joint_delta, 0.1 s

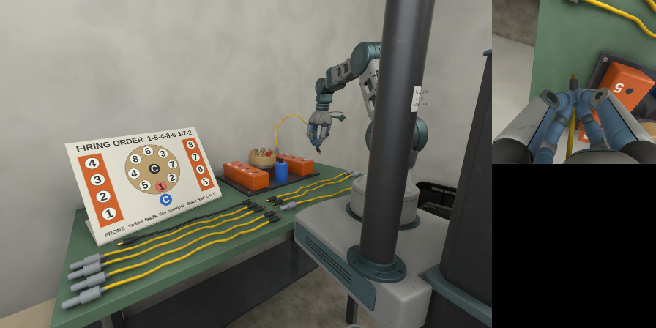R joints 58 -44 23 87 -6 62 -83, 594 -229 144, 14 1 -99, 26 96 5, 1, tips 0 -7 160, 11 0 161, 0 13 158, -14 0 158. Torso joints 578. Base. Camera -284 476 355, 90 -33 -27, -36 -93 -5

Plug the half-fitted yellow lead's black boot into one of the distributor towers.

R468464439537498472605499t500513493i482500490m500486493r513500493 B500500500
